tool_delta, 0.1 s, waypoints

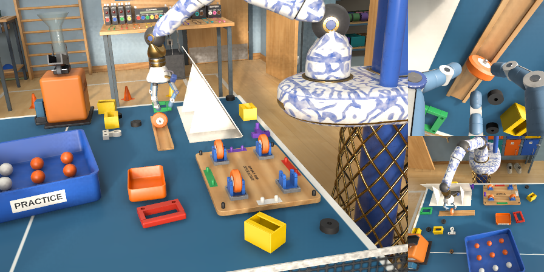R -180 469 1499, 1 100 0, -98 1 -20, 45, tips 0 -30 147, 26 15 147, -26 15 147. Base. Camera 566, -2 37 93, 100 5 0

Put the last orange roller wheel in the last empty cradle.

R491501506499500500500t500500500i501499501m500500500 B500500500
